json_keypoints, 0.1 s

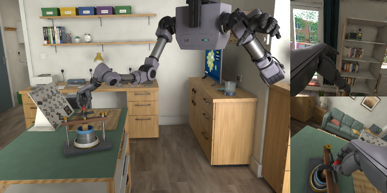R 625 -400 237, 15 4 -99, 38 -92 2, 13, tips 15 34 123, 22 62 125, 5 62 125, -12 43 55, -28 40 50. L 566 430 598, 79 -15 -59, -46 -78 -42, 96, tips 15 12 123, 26 -105 124, 5 -106 125, -16 -106 122, -40 -102 103. Base. Camera 1449 650 607, -77 -59 -24, -60 80 -2
{"right": {"points": [607.1, -404.5, 356.0, 618.3, -384.3, 237.1, 630.9, -414.9, 237.7], "thumb": [15.0, 33.7, 123.3], "index": [21.8, 61.6, 124.7], "middle": [5.0, 62.1, 124.8], "ring": [-11.8, 42.9, 55.4], "little": [-27.7, 40.0, 50.5]}, "left": {"points": [470.7, 447.6, 668.8, 539.4, 384.4, 573.7, 592.7, 475.0, 622.6], "thumb": [15.0, 12.0, 123.1], "index": [25.9, -105.4, 124.4], "middle": [5.0, -106.2, 125.3], "ring": [-16.1, -106.4, 121.7], "little": [-39.7, -102.0, 103.2]}, "base": [0.0, 0.0, 0.000]}

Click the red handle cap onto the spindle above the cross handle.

{"right": {"points": [612.7, -401.6, 348.9, 625.8, -387.7, 230.0, 633.5, -406.6, 230.4], "thumb": [18.9, 62.4, 110.3], "index": [20.8, 45.8, 118.7], "middle": [5.0, 46.6, 117.3], "ring": [-11.6, 42.7, 55.6], "little": [-27.5, 39.9, 50.8]}, "left": {"points": [470.7, 447.6, 668.8, 539.2, 384.3, 573.7, 592.6, 474.9, 622.5]}, "base": [0.2, 0.0, 0.000]}
